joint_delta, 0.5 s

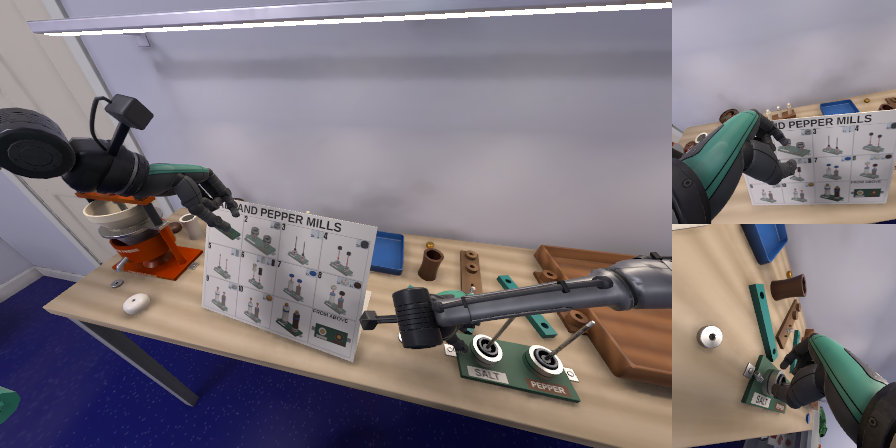R joints 102 28 -121 123 52 -107 96, 387 -166 64, -10 -60 -79, 98 -18 0, 14, tips 15 26 125, 15 67 126, 7 44 74, -10 41 66, -22 39 60. L joints 80 106 -60 135 95 -54 53, 399 285 276, 9 -46 -89, -98 -18 0, 14, tips 15 -26 124, 15 -67 126, 6 -43 74, -10 -40 66, -22 -39 60. Torso joints 288. Base. Camera 123 20 507, 77 19 -61, 22 -98 -2

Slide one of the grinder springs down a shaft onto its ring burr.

R482483495483493496508501t500501500i500500500m500500500l500500500 L500500500500501500499499t500499499i500500500m500500500r500500500l501500500 B500500500
